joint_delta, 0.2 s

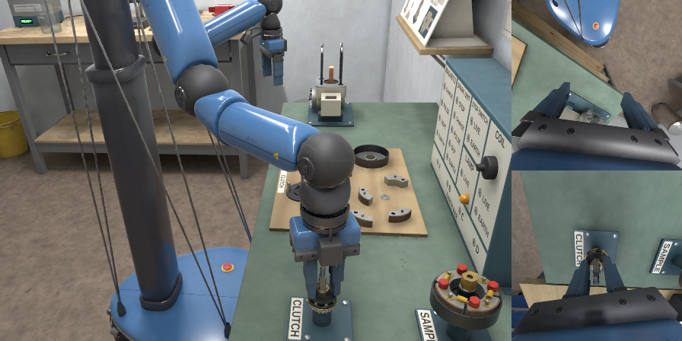R joints 45 24 69 0 -94 30, 436 -571 85, 0 0 -100, 97 25 0, 28. L joints 21 -25 136 0 -112 5, 259 284 155, 0 0 -100, -44 90 0, 94. Torso joints 776. Base. Camera 437 -1113 593, -15 86 -48, 99 15 -5

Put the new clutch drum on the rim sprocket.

R500499529500472500500 L501500499500501499500 B500500500
